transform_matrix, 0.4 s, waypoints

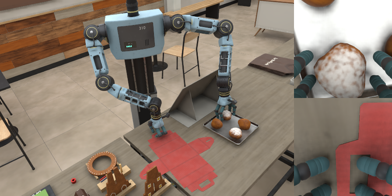R 335 45 -8, 0 0 -100, 92 38 0, 27, tips 19 -22 109, 19 22 108, -19 22 108, -19 -21 108. L 305 480 32, 20 7 -98, 33 -94 0, 76, tips 19 46 131, 19 -46 131, -19 -46 131, -19 46 131. Base. Camera 1357 -56 939, -83 5 -55, 12 99 -10
right matrix: -0.380 0.925 -0.002 0.335 0.925 0.380 -0.001 0.045 0.000 -0.002 -1.000 -0.008; gripper: 0.027; thumb: 0.019 -0.022 0.109; index: 0.019 0.022 0.108; middle: -0.019 0.022 0.108; ring: -0.019 -0.021 0.108
left matrix: 0.921 0.332 0.202 0.305 0.325 -0.943 0.068 0.480 0.213 0.003 -0.977 0.032; gripper: 0.076; thumb: 0.019 0.046 0.131; index: 0.019 -0.046 0.131; middle: -0.019 -0.046 0.131; ring: -0.019 0.046 0.131
base: 0.000 0.000 0.000

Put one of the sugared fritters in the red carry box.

right matrix: -0.380 0.925 -0.004 0.334 0.925 0.380 -0.005 0.044 -0.003 -0.006 -1.000 -0.012; gripper: 0.028; index: 0.019 0.022 0.109; middle: -0.019 0.023 0.109; ring: -0.019 -0.022 0.109
left matrix: 0.921 0.332 0.202 0.305 0.325 -0.943 0.068 0.481 0.213 0.003 -0.977 0.032; gripper: 0.052; thumb: 0.019 0.034 0.131; index: 0.019 -0.033 0.131; middle: -0.019 -0.034 0.131; ring: -0.019 0.033 0.131
